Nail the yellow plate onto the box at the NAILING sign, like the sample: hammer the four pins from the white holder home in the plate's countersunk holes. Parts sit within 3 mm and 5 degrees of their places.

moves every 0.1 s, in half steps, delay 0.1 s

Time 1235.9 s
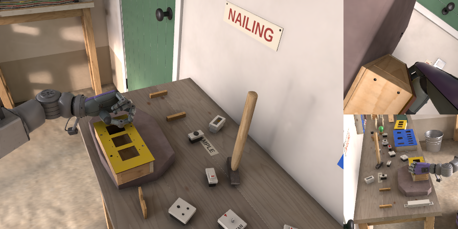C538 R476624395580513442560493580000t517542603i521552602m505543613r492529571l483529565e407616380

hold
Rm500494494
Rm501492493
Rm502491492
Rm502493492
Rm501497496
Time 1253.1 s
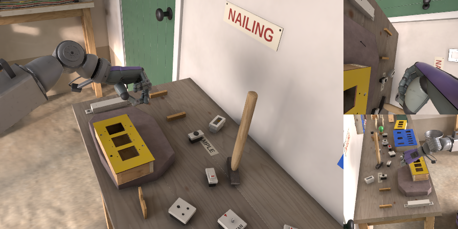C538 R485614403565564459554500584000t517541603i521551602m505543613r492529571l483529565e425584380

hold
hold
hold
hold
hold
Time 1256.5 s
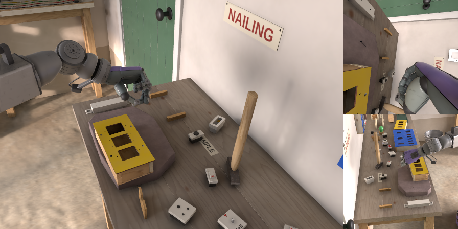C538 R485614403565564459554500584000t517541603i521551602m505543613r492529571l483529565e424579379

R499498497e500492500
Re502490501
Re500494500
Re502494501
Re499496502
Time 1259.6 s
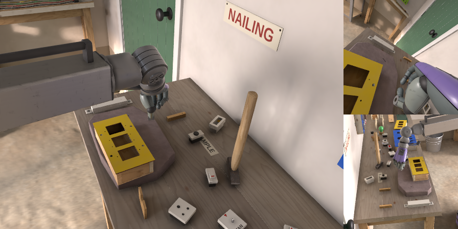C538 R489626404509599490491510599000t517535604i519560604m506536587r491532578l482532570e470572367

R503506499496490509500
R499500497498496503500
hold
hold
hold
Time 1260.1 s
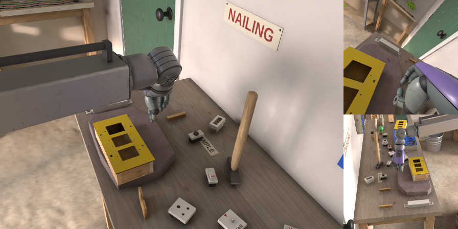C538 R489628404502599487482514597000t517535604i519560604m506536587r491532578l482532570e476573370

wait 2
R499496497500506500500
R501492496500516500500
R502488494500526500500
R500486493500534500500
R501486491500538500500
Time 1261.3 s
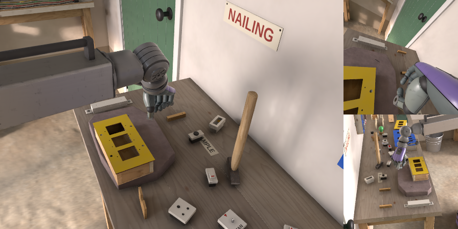C538 R490625403497599487523514596000t517535604i519560604m506536587r491532578l482532570e468570367

R503484492500538500500
R501484491501536498500
R501486491501536498500
R501488491500538500500
R500486493500538500500
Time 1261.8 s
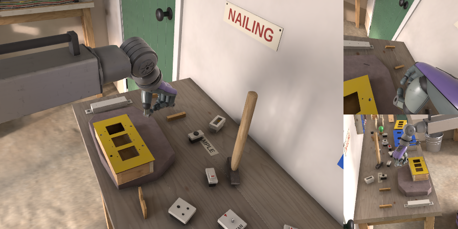C538 R491622401493599489553513584000t517535604i519560604m506536587r491532578l482532570e463567366

R500486493500536500500
R500488493500530500500
R502490494500524500500
hold
hold
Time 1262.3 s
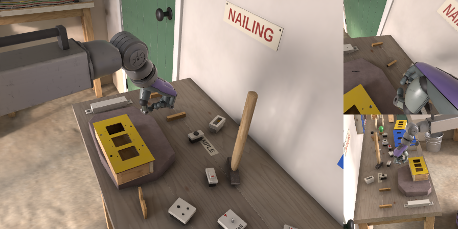C538 R491619400489599492574514566000t517535604i519560604m506536587r491532578l482532570e458565367

hold
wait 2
R501498496500508500500
R501498496500516500500
R499498494500526500500
R499498494500534500500
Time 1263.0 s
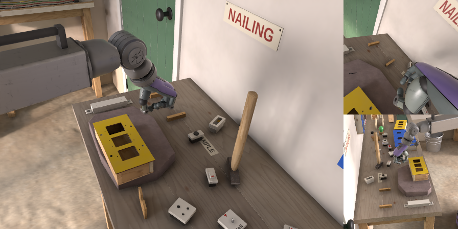C538 R491619400489599492578514561000t517535604i519560604m506536587r491532578l482532570e458565368

R499498494500538500500
R501498496500538500500
R501500496498536499500
R502500494498538499500
R501498496500538500500
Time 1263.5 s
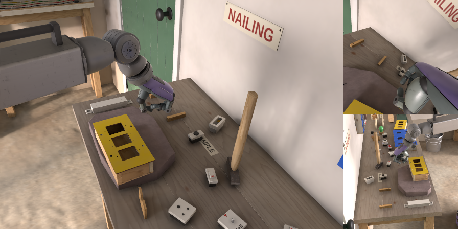C538 R491619399487599496593514534000t517535604i519560604m506536587r491532578l482532570e454565372

R499498494500538500500
R499498494500536500500
R500500493500538500500
R502498494500538500500
R501498496500538500500
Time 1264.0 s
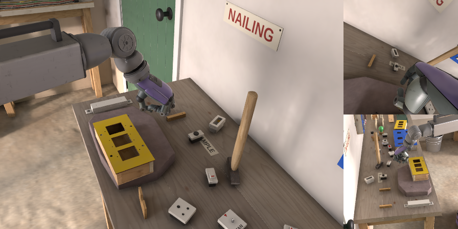C538 R491620398486599500599514502000t517535604i519560604m506536587r491532578l482532570e452566377

R501498496500536500500
R499500494500536500500
R499500494500538500500
R501498496500538500500
R501498496499538502500
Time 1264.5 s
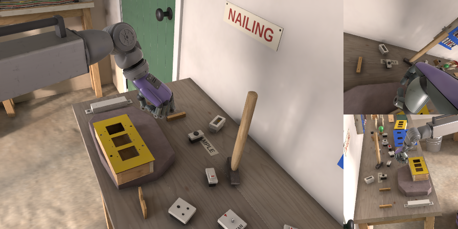C538 R492620398487599505595514471000t517535604i519560604m506536587r491532578l482532570e453566382

R502498494499536502500
R499498494500530500500
R499498494498522499500
R499498497498512499500
hold
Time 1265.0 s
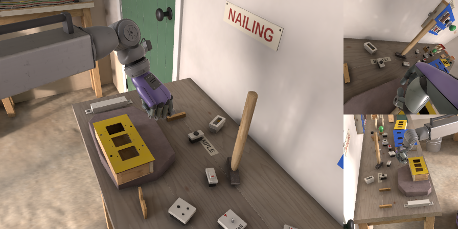C538 R492620397489599508583514446000t517535604i519560604m506536587r491532578l482532570e455566387

R499498497
hold
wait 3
R502506497502496501500t500503500i500497499
R505518496502494501500t501505500i501496499
R508532496500488500500i501496499
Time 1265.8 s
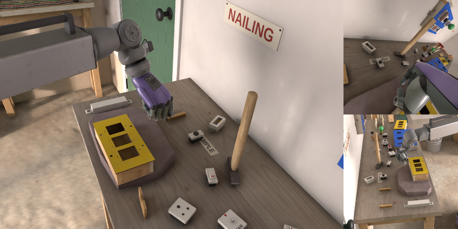C538 R492621397488599508582514445000t517536604i519559604m506536587r491532578l482532570e455566388

R509542494500486500500t500503500i501496499
R511546495500484500500i501496499
R512546493500484500500t500501500i500497499
R511538495501486498500t500502500i500498500
R508526496501490498500
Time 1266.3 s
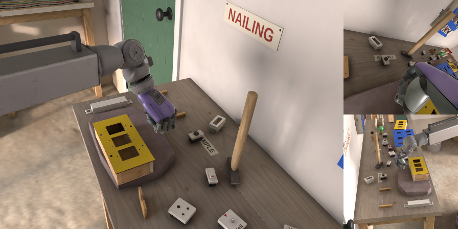C538 R495633397487599506589514456000t518540604i520554602m506536587r491532578l482532570e457576385

R502514497t500503500
hold
Rt500499499i500498499
R499496497t500500498i500497498m500499497r500499496l501500498
Rm500498496l501499497
Rm500498496r500499496l501499496
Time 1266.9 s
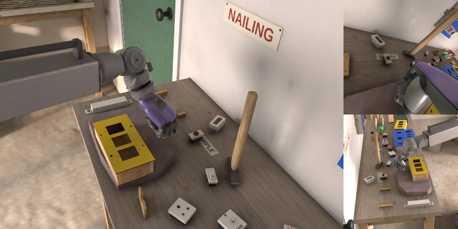C538 R496635397487599506590514459000t517541604i520553603m506536585r491531577l482532569e457579384

Rm500498496r500499496l501500497
R499496497m500499496r500499496l501500497
Rr500499496
R499496497m500500497
hold
Rr500500498
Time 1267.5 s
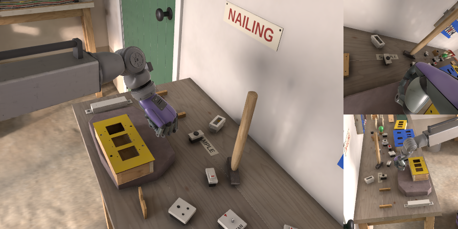C538 R496635397487599506590514459000t517540603i520552602m506534579r492530571l483531564e457579384

hold
Rm500499504
Rm500501507
hold
Rm499502506
Rm499501505
Rm500501505
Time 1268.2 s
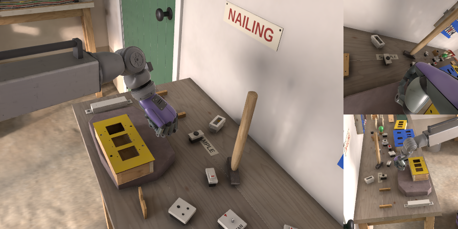C538 R496635397487599506590514459000t517540603i520552602m506535586r492530571l483531563e457579384

Rm500500505
Rm500500505
Rm500501505
Rm500501505
Rt500502499m500501505
Rm500502505
Rm500502505
Rm499500503
Rm499502505
Rm500502505
Rm500503505
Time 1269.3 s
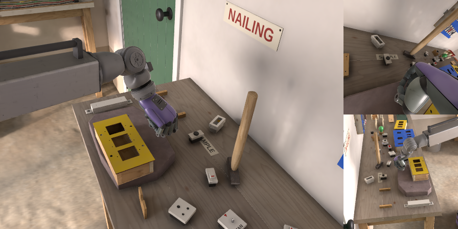C538 R496635397487599506590514459000t518540604i520552602m505535596r492530571l483531563e457579384

Rm500503505
Rm500503505
Rm500502505
Rm500502505
Rm499503505
Rm499503505
Rm499503505
Rm500503505
Rm500503505
Rm500503505
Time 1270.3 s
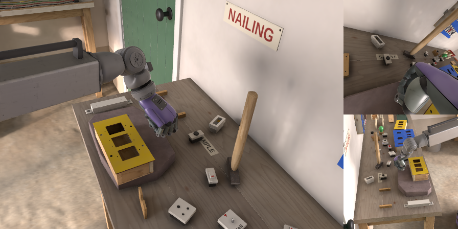C538 R496635397487599506590514459000t518540604i520552602m505537604r492530571l483531563e457579384

Rm500503505
Rm500503505
Rm500503504
Rm500504504
hold
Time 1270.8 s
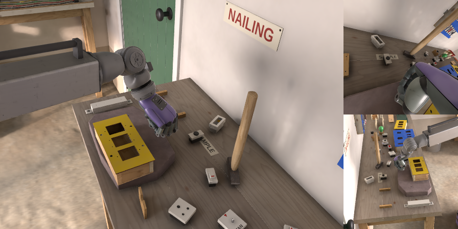C538 R496635397487599506590514459000t518541603i520552602m505541611r492530571l483531563e457579384

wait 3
Rm500501501
hold
hold
Rl502498501
hold
Rl502499502
Rl501500503
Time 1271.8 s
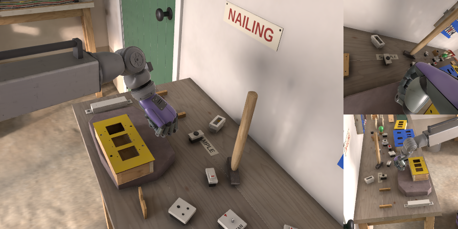C538 R496635397487599506590514459000t518541603i520552602m505543614r492530571l483529563e457579384

hold
Rl501500502
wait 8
R499502497e503504499
R499514497e503516499
R499526497e500528500
R499528497e500530500
R499516497e500520500
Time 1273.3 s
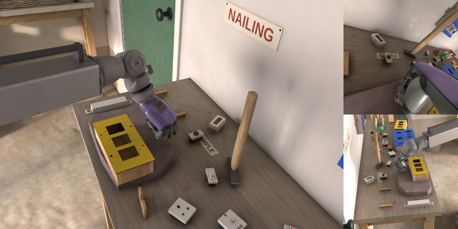C538 R496638397487599506590514459000t517541603i520552602m505543614r492530572l483529565e457582384

hold
hold
hold
hold
hold
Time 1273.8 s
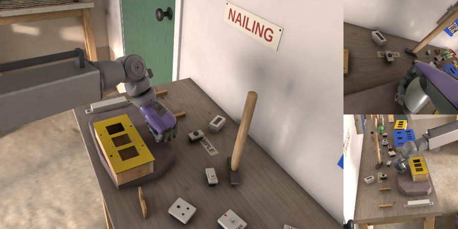C538 R496641396487599506590514459000t517541603i520552602m505543614r492530572l483529565e457584384

R498500499
hold
R499502497
hold
hold
hold
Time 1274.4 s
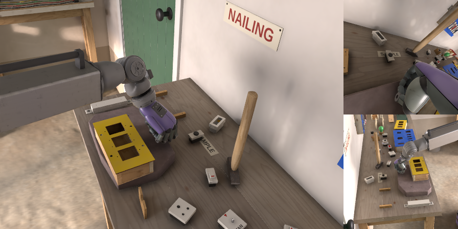C538 R496641397487599506590514459000t517541603i520552602m505543613r492530572l483529565e457585384

Rm500503502
R499500497
R499502497m499504503
Rm499505503
Rm499506504
Rm499508505
Rm499509506
Rm500509506
Rm500510506
R499502497
R499504497m501509506e500506500
R499506497m500509506
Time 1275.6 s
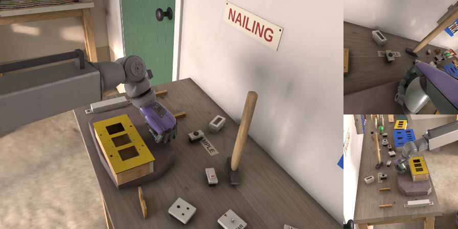C538 R496641397487599506590514459000t517541603i520552602m505544613r492530572l483529565e457585384

Rm500508506
Rm499508506
hold
hold
hold
R499506497
R499508497m499509506
hold
Rm500510506
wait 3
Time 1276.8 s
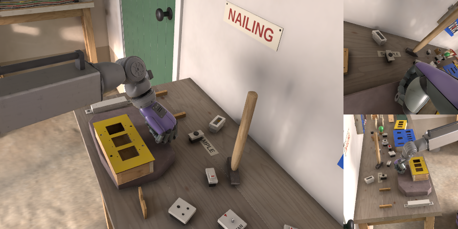C538 R496642397487599506590514459000t517541603i520552602m505543612r492530572l483529565e457586384

hold
Rm500509506
Rm499509506
Rm499508506
hold
Rm499508506
hold
Rm500507506
hold
hold
hold
Rm500508506
hold
Rm499509506
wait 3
R498508499m499509506
R498512499e500512500
R498514499m500509506
hold
Rm500509506
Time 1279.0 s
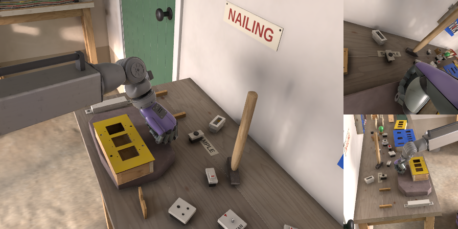C538 R496642396488599506590514459000t517541603i520552602m505542611r492530572l483529565e457586384

Rm500508506
hold
Rm500507506
Rm500506505
Rm499505505
Rm499504505
Rm499504504
Rm499504504
Rm499504505
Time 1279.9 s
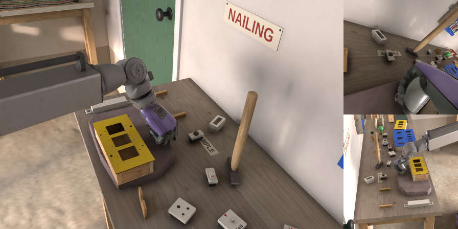C538 R496642396487599506590514459000t518541603i520552602m506540609r492530572l483529565e457586384

hold
hold
Rm499505505
Rm500506506
Rm500507506
hold
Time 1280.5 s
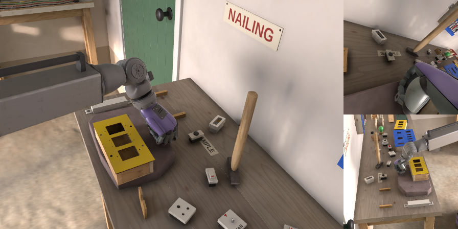C538 R496642396487599506590514459000t518541603i520552602m505540609r492530572l483529565e458586384

Rm500508506
hold
R497506498m499509507
R497496498e498496499
R498486499e498486499
R498480499
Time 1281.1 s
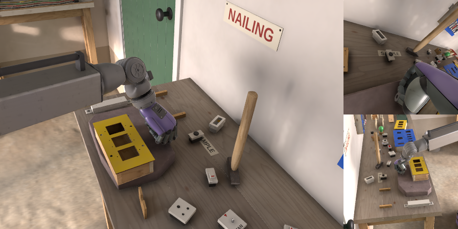C538 R496642397487599506590514459000t518541603i520552602m505543611r492530572l483529565e457586384

R499486497m500505504
Rm501499501
Rm501496499
R499496497m500495498
hold
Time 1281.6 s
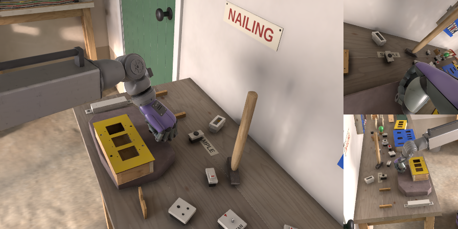C538 R496640397487599506590514459000t517541603i520552602m505546616r492530572l483529565e457584384

hold
Rm500498498
hold
hold
hold
hold
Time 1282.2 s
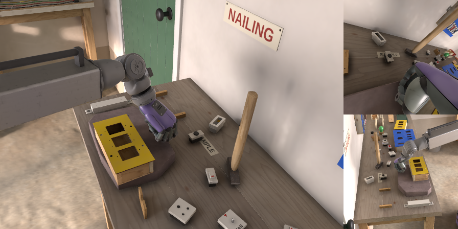C538 R496640397487599506590514459000t517540603i520552602m505543613r492530572l483529565e457584384

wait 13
R499500497
R499508497e500510500
R499514497e500516500
R499512497e500514500
hold
Rm499502502
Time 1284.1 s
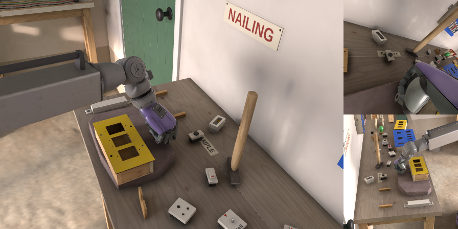C538 R496642396488599506590514459000t517540603i520552602m505541611r492530572l483529565e457586384

Rm499504504
Rm499505505
Rm499506505
Rm499507505
R498506499m500507506e500508500
R498508499m500507506
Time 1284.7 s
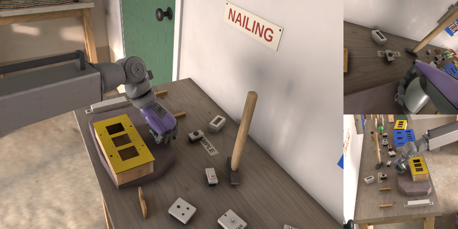C538 R496642396487599506590514459000t517540603i520552602m505542612r492530572l483529565e457585384

hold
Rm500509506
Rm500510507
hold
Rm499510507
hold
Rm499511507
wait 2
Rm499510507
Rm500509506
hold
Rm500508506
Rm500507506
Rm500506505
Rm500505505
hold
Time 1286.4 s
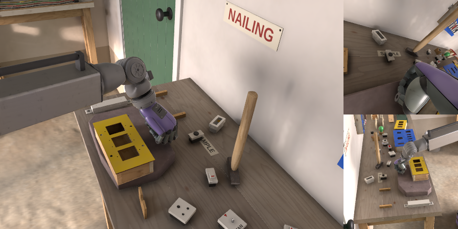C538 R496642396487599506590514459000t517540603i520552602m505541611r492530572l483529565e457586384

Rm499504504
hold
hold
R497498501m499505505e500498500
R497488501m499506505e500488500
R498482499m499506505e499482502
